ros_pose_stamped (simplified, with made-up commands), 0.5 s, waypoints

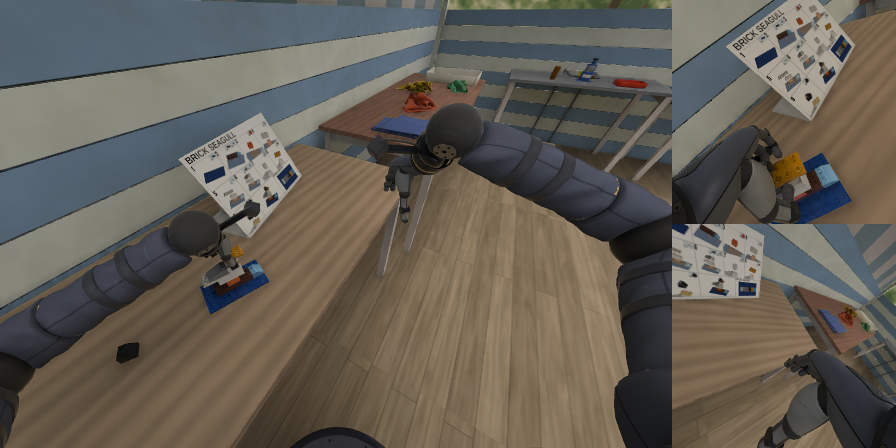R 547 -196 242, 0 0 -100, 100 0 0, 96, tips 15 -12 123, 21 106 124, 4 106 125, -13 107 122, -28 104 102. L 543 211 106, 9 -9 -99, -85 -53 -2, 25, tips 16 -18 107, 17 -72 108, 6 -44 68, -10 -41 61, -22 -41 55. Base. Camera 133 -10 561, 74 -8 -67, -11 -99 0
right_pose: {position: {x: 0.5474, y: -0.1955, z: 0.2416}, orientation: {x: -0.707, y: -0.707, z: 0.000, w: 0.000}}
right_gripper: {position: 0.0960}
right_thumb: {thumb_x: 0.0149, thumb_y: -0.0120, thumb_z: 0.1231}
right_index: {index_x: 0.0211, index_y: 0.1056, index_z: 0.1242}
right_middle: {middle_x: 0.0039, middle_y: 0.1063, middle_z: 0.1253}
right_ring: {ring_x: -0.0125, ring_y: 0.1067, ring_z: 0.1216}
right_little: {little_x: -0.0282, little_y: 0.1043, little_z: 0.1022}
left_pose: {position: {x: 0.5435, y: 0.2113, z: 0.1062}, orientation: {x: 0.873, y: -0.484, z: 0.060, w: 0.020}}
left_gripper: {position: 0.0250}
left_thumb: {thumb_x: 0.0159, thumb_y: -0.0180, thumb_z: 0.1069}
left_index: {index_x: 0.0166, index_y: -0.0721, index_z: 0.1081}
left_middle: {middle_x: 0.0063, middle_y: -0.0441, middle_z: 0.0683}
left_ring: {ring_x: -0.0101, ring_y: -0.0407, ring_z: 0.0606}
left_little: {little_x: -0.0217, little_y: -0.0406, little_z: 0.0547}
base: {forward: 0.0000, left: 0.0000, turn_left: 0.000}

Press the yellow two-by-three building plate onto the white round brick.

right_pose: {position: {x: 0.5473, y: -0.1956, z: 0.2416}, orientation: {x: -0.707, y: -0.707, z: 0.000, w: 0.000}}
left_pose: {position: {x: 0.5428, y: 0.2115, z: 0.1176}, orientation: {x: 0.873, y: -0.484, z: 0.061, w: 0.020}}
left_gripper: {position: 0.0189}
left_thumb: {thumb_x: 0.0170, thumb_y: -0.0250, thumb_z: 0.1068}
left_index: {index_x: 0.0174, index_y: -0.0692, index_z: 0.1079}
left_middle: {middle_x: 0.0063, middle_y: -0.0441, middle_z: 0.0738}
left_ring: {ring_x: -0.0101, ring_y: -0.0404, ring_z: 0.0660}
left_little: {little_x: -0.0210, little_y: -0.0395, little_z: 0.0599}
